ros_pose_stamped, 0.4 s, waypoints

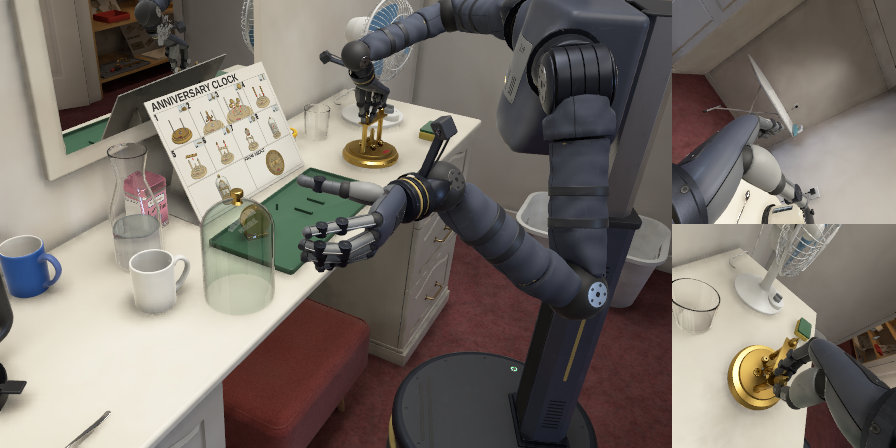R 412 -430 135, 0 0 -100, -45 -89 0, 9, tips 14 34 124, 24 59 126, 6 58 126, -10 43 56, -22 42 51. L 447 562 390, 97 20 12, 19 -98 10, 96, tips 15 12 123, 21 -106 124, 4 -106 125, -13 -107 122, -28 -104 102. Camera 371 1229 762, 5 -86 -51, -99 -9 5
right_pose: {position: {x: 0.4115, y: -0.4302, z: 0.1352}, orientation: {x: -0.973, y: 0.230, z: 0.002, w: 0.000}}
right_gripper: {position: 0.0092}
right_thumb: {thumb_x: 0.0145, thumb_y: 0.0345, thumb_z: 0.1244}
right_index: {index_x: 0.0238, index_y: 0.0589, index_z: 0.1256}
right_middle: {middle_x: 0.0056, middle_y: 0.0585, middle_z: 0.1260}
right_ring: {ring_x: -0.0102, ring_y: 0.0427, ring_z: 0.0564}
right_little: {little_x: -0.0219, little_y: 0.0416, little_z: 0.0514}
left_pose: {position: {x: 0.4474, y: 0.5616, z: 0.3895}, orientation: {x: -0.656, y: -0.103, z: -0.746, w: 0.039}}
left_gripper: {position: 0.0960}
left_thumb: {thumb_x: 0.0150, thumb_y: 0.0120, thumb_z: 0.1231}
left_index: {index_x: 0.0211, index_y: -0.1057, index_z: 0.1242}
left_middle: {middle_x: 0.0040, middle_y: -0.1062, middle_z: 0.1253}
left_ring: {ring_x: -0.0126, ring_y: -0.1069, ring_z: 0.1215}
left_little: {little_x: -0.0282, little_y: -0.1044, little_z: 0.1022}

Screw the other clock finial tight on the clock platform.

right_pose: {position: {x: 0.4115, y: -0.4303, z: 0.1350}, orientation: {x: -0.973, y: 0.231, z: 0.002, w: 0.000}}
right_gripper: {position: 0.0209}
right_thumb: {thumb_x: 0.0145, thumb_y: 0.0278, thumb_z: 0.1242}
right_index: {index_x: 0.0238, index_y: 0.0654, index_z: 0.1255}
right_middle: {middle_x: 0.0056, middle_y: 0.0652, middle_z: 0.1258}
right_ring: {ring_x: -0.0102, ring_y: 0.0406, ring_z: 0.0585}
right_little: {little_x: -0.0217, little_y: 0.0416, little_z: 0.0529}
left_pose: {position: {x: 0.4464, y: 0.5620, z: 0.3896}, orientation: {x: -0.656, y: -0.104, z: -0.747, w: 0.039}}
